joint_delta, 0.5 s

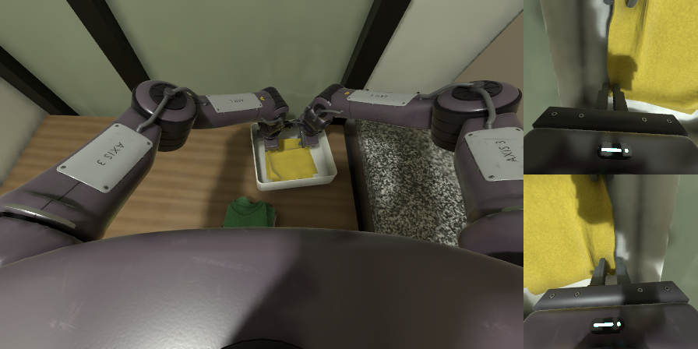R joints 77 24 -115 66 -43 -7 36, 604 -156 29, 27 7 -96, 95 11 28, 17. L joints 75 -8 -121 45 -51 -5 67, 589 -29 29, 27 0 -96, -96 -12 -27, 8. Torso joints 812. Base. Head 0 64. Camera 120 -2 721, 43 0 -90, 0 -100 0

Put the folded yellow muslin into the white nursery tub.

R500495502488497508497505 L499495499486500505494514 B500500500
